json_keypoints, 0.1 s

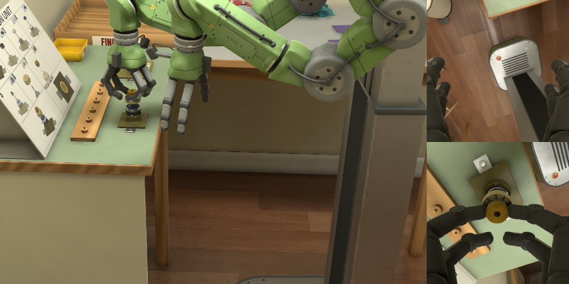R 488 -102 71, 0 0 -100, -88 47 0, 21, tips 19 -19 131, 18 18 131, -18 14 129, -18 -14 130. L 344 119 147, 4 -8 -100, -34 -94 6, 126, tips 18 74 147, 18 -74 147, -18 -74 147, -18 74 147. Base. Camera 329 1454 795, -3 -88 -48, -100 2 2
{"right": {"points": [488.0, -101.8, 191.2, 505.7, -111.2, 71.2, 470.0, -92.0, 71.2], "thumb": [18.6, -18.8, 130.6], "index": [18.4, 17.8, 131.1], "middle": [-18.4, 13.6, 129.5], "ring": [-18.4, -13.9, 129.9]}, "left": {"points": [339.4, 128.2, 266.5, 318.9, 50.0, 151.7, 369.0, 187.0, 142.4], "thumb": [18.4, 74.0, 146.6], "index": [18.4, -74.1, 146.5], "middle": [-18.4, -74.1, 146.5], "ring": [-18.4, 74.1, 146.5]}, "base": [0.0, 0.0, 0.000]}

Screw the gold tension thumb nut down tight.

{"right": {"points": [494.4, -108.4, 191.5, 501.2, -118.8, 71.5, 487.2, -97.4, 71.5], "thumb": [18.6, -15.9, 129.8], "index": [18.4, 13.1, 129.4], "middle": [-18.4, 12.1, 129.5], "ring": [-18.4, -13.4, 129.0]}, "left": {"points": [339.6, 128.0, 266.5, 319.0, 49.9, 151.6, 369.0, 186.8, 142.4]}, "base": [-0.1, 0.1, 0.000]}
